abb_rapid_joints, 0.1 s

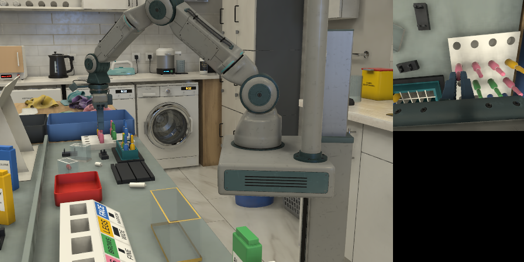R joints 0 43 -24 87 20 54 -53, 615 -157 83, 0 -1 -100, 40 -92 1, 8. Torso joints 537. Base. Camera 110 1258 381, 11 -97 -21, -99 -11 -1
MoveAbsJ [-0.1,42.8,-23.9,87.2,19.6,53.9,-53.5], vmax, fine, tool0;
g_MoveTo 7.5;
Set_torso [536.7];
Set_base [0.0,0.0,0.0];

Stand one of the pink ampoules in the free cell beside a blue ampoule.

MoveAbsJ [-0.7,39.8,-24.7,86.9,18.3,57.1,-52.5], vmax, fine, tool0;
g_MoveTo 6.5;
